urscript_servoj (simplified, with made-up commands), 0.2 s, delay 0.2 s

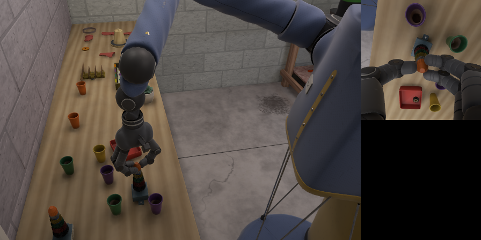R joints 110 5 -108 102 -70 15 150, 659 167 874, 1 0 -100, 79 61 1, 10, tips 0 -17 158, 15 15 160, -15 15 160. Torso joints 575. Camera 431 787 1556, 12 -79 -60, -99 -15 1
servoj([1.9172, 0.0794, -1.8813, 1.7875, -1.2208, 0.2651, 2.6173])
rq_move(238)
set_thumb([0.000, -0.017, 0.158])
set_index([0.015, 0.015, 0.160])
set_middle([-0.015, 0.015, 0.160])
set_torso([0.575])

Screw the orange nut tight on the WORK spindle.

servoj([1.9468, 0.0635, -1.9173, 1.7834, -1.1887, 0.2921, 2.2968])
rq_move(225)
set_thumb([0.000, -0.022, 0.158])
set_index([0.015, 0.020, 0.160])
set_middle([-0.015, 0.020, 0.159])
